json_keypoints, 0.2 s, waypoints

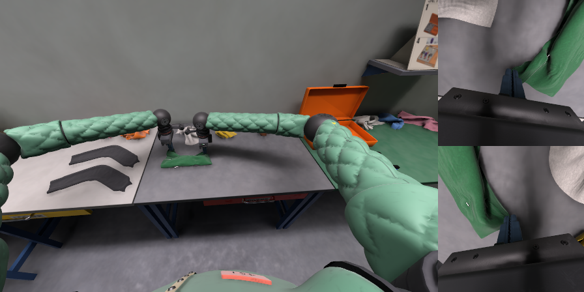R 736 24 826, 0 0 -100, 100 -1 0, 2. L 773 221 829, 0 0 -100, -100 1 0, 2. Base. Head -5 44. Camera 147 -5 1441, 71 -6 -70, -9 -100 0
{"right": {"points": [736.0, 24.8, 945.6, 725.2, 24.6, 825.6, 746.9, 24.4, 825.6]}, "left": {"points": [773.2, 220.9, 949.2, 762.2, 220.9, 829.2, 783.9, 220.8, 829.2]}, "base": [0.0, 0.0, 0.000], "head": [-0.088, 0.767]}

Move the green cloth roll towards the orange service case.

{"right": {"points": [765.6, 13.4, 959.1, 756.4, 13.8, 839.1, 776.4, 13.7, 839.2]}, "left": {"points": [775.8, 246.1, 963.9, 766.6, 246.0, 843.8, 786.8, 245.9, 844.0]}, "base": [0.0, -0.1, 0.000]}
